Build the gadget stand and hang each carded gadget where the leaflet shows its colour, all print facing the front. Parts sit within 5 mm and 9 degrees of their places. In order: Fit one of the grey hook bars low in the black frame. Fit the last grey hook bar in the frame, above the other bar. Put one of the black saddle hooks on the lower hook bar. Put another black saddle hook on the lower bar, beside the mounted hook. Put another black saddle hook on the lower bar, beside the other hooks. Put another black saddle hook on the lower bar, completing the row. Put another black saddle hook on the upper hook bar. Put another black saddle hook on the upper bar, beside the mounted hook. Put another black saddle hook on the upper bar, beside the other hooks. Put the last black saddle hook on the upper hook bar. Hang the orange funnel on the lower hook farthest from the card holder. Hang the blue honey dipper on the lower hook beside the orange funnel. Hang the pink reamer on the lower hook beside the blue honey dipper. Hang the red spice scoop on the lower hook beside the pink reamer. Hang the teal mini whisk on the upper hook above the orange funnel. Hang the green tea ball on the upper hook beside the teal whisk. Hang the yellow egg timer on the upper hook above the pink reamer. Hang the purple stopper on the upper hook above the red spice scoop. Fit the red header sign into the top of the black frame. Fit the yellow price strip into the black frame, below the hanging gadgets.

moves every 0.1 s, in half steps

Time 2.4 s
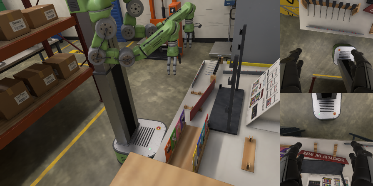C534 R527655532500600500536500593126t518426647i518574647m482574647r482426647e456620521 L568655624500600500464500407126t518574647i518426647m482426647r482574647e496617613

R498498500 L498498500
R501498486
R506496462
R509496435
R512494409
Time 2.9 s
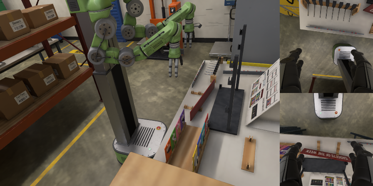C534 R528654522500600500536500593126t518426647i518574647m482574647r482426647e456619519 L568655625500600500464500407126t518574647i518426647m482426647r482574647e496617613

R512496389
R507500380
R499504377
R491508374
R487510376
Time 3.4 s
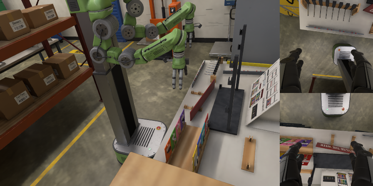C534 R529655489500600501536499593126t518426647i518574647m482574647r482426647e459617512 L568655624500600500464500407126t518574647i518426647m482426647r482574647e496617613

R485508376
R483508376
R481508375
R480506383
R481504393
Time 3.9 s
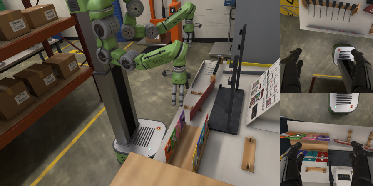C534 R524657457500600501536499593126t518426647i518574647m482574647r482426647e464617500 L568655624500600500464500407126t518574647i518426647m482426647r482574647e496617613

R483504412
R487502430
R492500457
R496498483
hold
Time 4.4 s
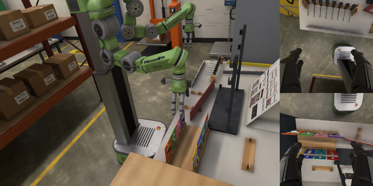C534 R522658444500600501536500593126t518426647i518574647m482574647r482426647e467616493 L568655624500600500464500407126t518574647i518426647m482426647r482574647e496617613

hold
hold
hold
hold
B505500499
B512499498
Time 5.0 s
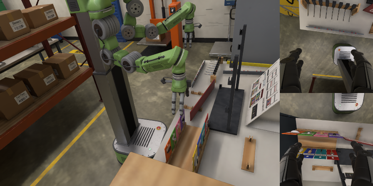C534 R522658444500600500536500593126t518426647i518574647m482574647r482426647e467616493 L569654624500600500464500407126t518574647i518426647m482426647r482574647e497617613

B520499496
B528499495
L504502496 B535498494
B541498493
B546497492
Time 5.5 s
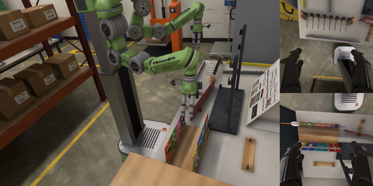C534 R535658436500600500538500592126t518426647i518574647m482574647r482426647e480616485 L584655615500600500462500408126t518574647i518426647m482426647r482574647e512617605

B550497491
B553497491
B555497490
B555497490
B555497491
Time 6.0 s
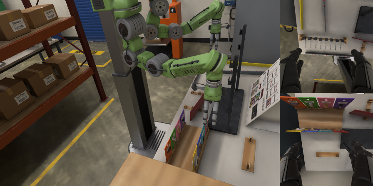C534 R556658420500600500542500591126t518426647i518574647m482574647r482426647e503616472 L612655597500600500458500409126t518574647i518426647m482426647r482574647e539617590

B553497491
B550497491
B545498492
B540498493
B534498494
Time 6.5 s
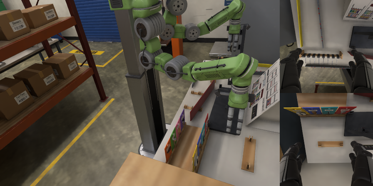C534 R575658405500600500544500590126t518426647i518574647m482574647r482426647e523616459 L637655580500600500456500410126t518574647i518426647m482426647r482574647e563617576

B527499495
B520499496
B512499498
hold
hold
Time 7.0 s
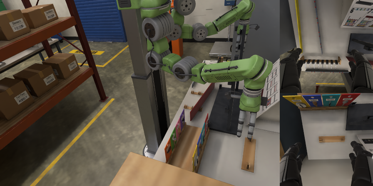C534 R582658399500600500545500589126t518426647i518574647m482574647r482426647e530616454 L645655574500600500455500411126t518574647i518426647m482426647r482574647e572617571

L512514503500498500500t500499500i500501500m500501500r500499500 B500500500
L534534504500494500500t500493500i500507500m500507500r500493500
L560556502500492500500t500488500i500512500m500512500r500488500
L576574502500490498500t500489500i500511500m500511500r500489500
L580584502500490498500t500491500i500511500m500511500r500489500
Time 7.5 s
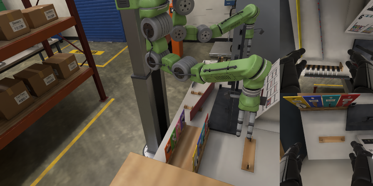C534 R582658400500600500545500589126t518426647i518574647m482574647r482426647e531616454 L656666575499600500460499409110t518563647i518437647m482437647r482563647e582622571

L572586504500490496500t500494500i500511500m500511500r500489500
L556578504500490496500t500495500i500511500m500511500r500489500
L542570504501492494500t500495500i500511500m500511500r500489500
L526556505t500494500i500511500m500511500r500489500
L514546503500496496500t500492500i500511500m500511500r500489500
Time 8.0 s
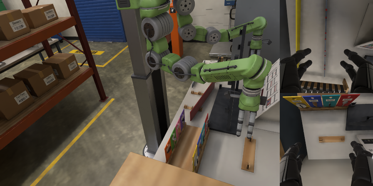C534 R581658400500600500545500589126t518426647i518574647m482574647r482426647e531616454 L671687576499600500466500406085t518554647i518453647m482453647r482547647e594627572

L506540501t500491500i500512500m500512500r500488500
L504536500t500491500i500512500m500512500r500488500
L500534500t500491500i500512500m500512500r500488500
L498530500t500492500i500512500m500512500r500488500
L498516500t500490500i500513500m500512500r500487500
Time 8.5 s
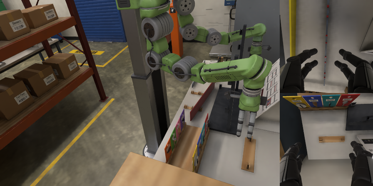C534 R582658400500600500545500589126t518426647i518574647m482574647r482426647e531616454 L672697576500600500468500405054t518540647i518470647m482470647r482530647e595630572

Lt500488500i500512500m500512500r500488500
Lt500488500i500506500m500506500r500494500
Lt500487500i500505500m500505500r500496500
Lt500496499i500503499m500503499r500497499
Lt500492497i500514495m500515495r500485495
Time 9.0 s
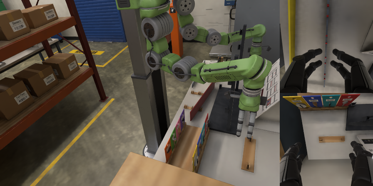C534 R582658400500600500545500589126t518426647i518574647m482574647r482426647e531616454 L672697576500600500468500405025t518523647i518481647m482481647r482519647e595630572

Lt500497500i500501500m500501500r500499500
Lt500496500i500504499m500504499r500496499
Lt500489497i500512495m500512495r500488495
Lt500498500i500496501m500496501r500504501
Lt500501501
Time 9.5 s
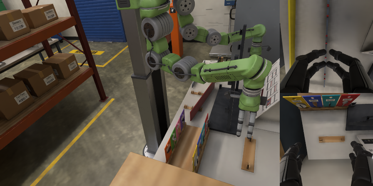C534 R582658400500600500545500589126t518426647i518574647m482574647r482426647e531616454 L672697576500600500468500405004t518513644i518493643m482493643r482507643e595630572

hold
hold
L496498502
hold
hold
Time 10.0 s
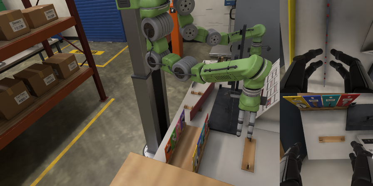C534 R582658400500600500545500589126t518426647i518574647m482574647r482426647e531616454 L672697576500600500468500405019t518518646i518483646m482483646r482517646e594630572

hold
L504516500500502500500
L506536501500504500500
L506540501
L504536500500502498500
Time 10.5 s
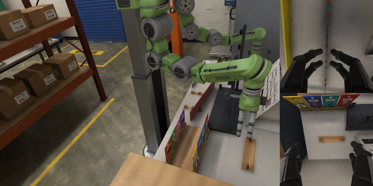C534 R582658400500600500545500589126t518426647i518574647m482574647r482426647e531616454 L673704576500600500466500406019t518518646i518483646m482483646r482517646e597631572

L500532500
L498530500
L498526500
L498524500
L496514500
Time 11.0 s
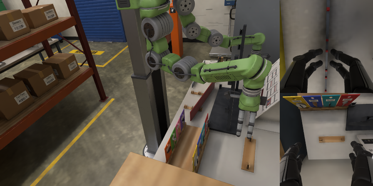C534 R582658400500600500545500589126t518426647i518574647m482574647r482426647e531616454 L673712576500600500466500406019t518518646i518483646m482483646r482517646e598632572

hold
L498498502
hold
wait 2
Lt500495500i500504500m500505500r500495500
hold
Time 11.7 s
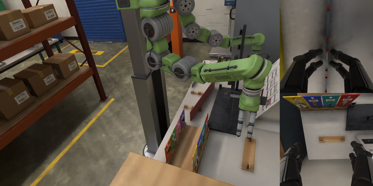C534 R582658400500600500545500589126t518426647i518574647m482574647r482426647e531616454 L673712576500600500466500406016t518516646i518484646m482484647r482516647e597633572

Lt500495500i500505500
Lt500495500i500505500m500505500r500495500
Lt500495500i500505500m500505500r500495500
Lt500495500i500505500m500505500r500495500
Lt500501500i500505500m500505500r500495500
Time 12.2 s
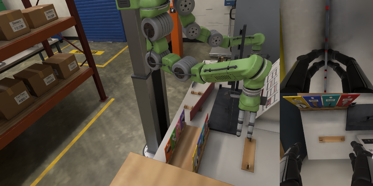C534 R582658400500600500545500589126t518426647i518574647m482574647r482426647e531616454 L673712576500600500466500406004t518509647i518490647m482490647r482510647e597633572

Lt500495498i500507497m500508497r500493497
Lt500483491i500523487m500523487r500477487
Lt500472484i500535476m500535475r500463474
Lt500470481i500538472m500539471r500460470
hold
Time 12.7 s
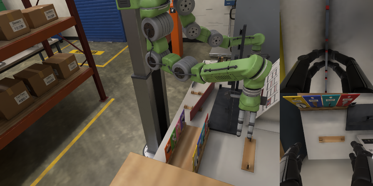C534 R582658400500600500545500589126t518426647i518574647m482574647r482426647e531616454 L673713576500600500466500406000t518507646i518492646m482493646r482508646e597633572

Lt500472482
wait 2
L498478500
L498456500
L498446502
L496444504
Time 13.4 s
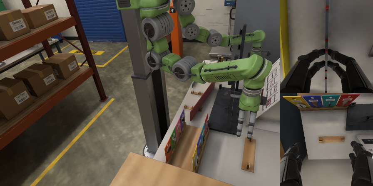C534 R582658400500600500545500589126t518426647i518574647m482574647r482426647e531616454 L673706576501600500465500406000t518507646i518492646m482493646r482508646e596632572

L489438513
L481432524500498502500
L470418541500496502500
L458402556500494500500
L453394563500494500500
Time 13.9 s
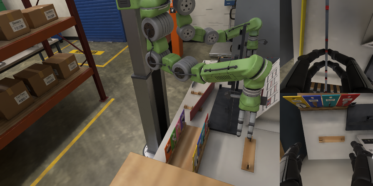C534 R582658400500600500545500589126t518426647i518574647m482574647r482426647e531616454 L667685584501600500468501405000t518507646i518492646m482493646r482508646e589628575

L451392565500496502500
L445398569500496504500
L436408570
L429426567e466472517
L427446565
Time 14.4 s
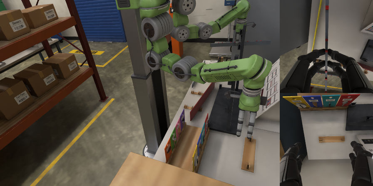C534 R582658400500600500545500589126t518426647i518574647m482574647r482426647e531616454 L652660602501600500471500404000t518507646i518492646m482493646r482508646e580619579

L443482566500498502500
L465514561
L499534524
L530542479
L555546437502502500500
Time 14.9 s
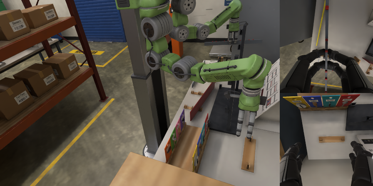C534 R581658400500600500545500589126t518426647i518574647m482574647r482426647e531616454 L647664611500600499472499404000t518507646i518492646m482493646r482508646e579621582

L567546413502504500500
L573548403500504500500
L573548403500506498500
L568544407
L561540414500504496500
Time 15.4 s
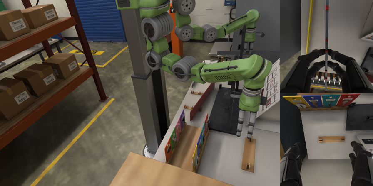C534 R582658400500600500545500589126t518426647i518574647m482574647r482426647e531616454 L666677587499600500468500405000t518507646i518492646m482493646r482508646e591624575

L549532431500504496500
L535522449500504498500
L519510472
hold
hold
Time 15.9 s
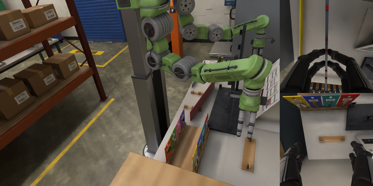C534 R582658400500600500545500589126t518426647i518574647m482574647r482426647e531616454 L675683576499600501465500406000t518507646i518492646m482493646r482508646e597623572

L498496500498500498500
hold
L498498500
B495496500
B486489500
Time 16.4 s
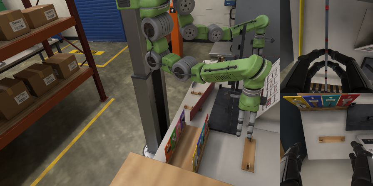C534 R581658400499600500545500589126t518426647i518574647m482574647r482426647e530616454 L674684575500600500465500406000t518507646i518492646m482493646r482508646e596623572

B476481501
B467474501
B459469501
B454465501
B451462502
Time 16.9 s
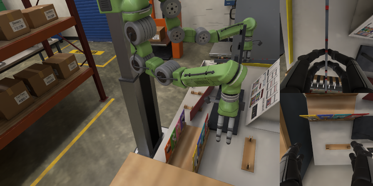C534 R558658395500600500545500589126t518426647i518574647m482574647r482426647e507616450 L650683572501600500466500406000t518507646i518492646m482493646r482508646e572623568

B450460502
B451461502
B454464501
B458468501
B464473501
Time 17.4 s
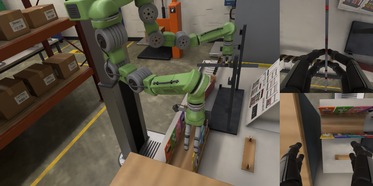C534 R527658389500600500545500590126t518426647i518574647m482574647r482426647e476616443 L618683566501600500466500406000t518507646i518492646m482493646r482508646e541623562

B473479501
B483486500
B492494500
hold
hold
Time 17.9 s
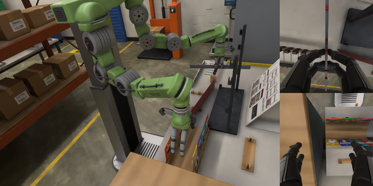C534 R516658387500600500544500590126t518426647i518574647m482574647r482426647e465616441 L607683564501600500466500406000t518507646i518492646m482493646r482508646e531623560

hold
hold
hold
hold
hold
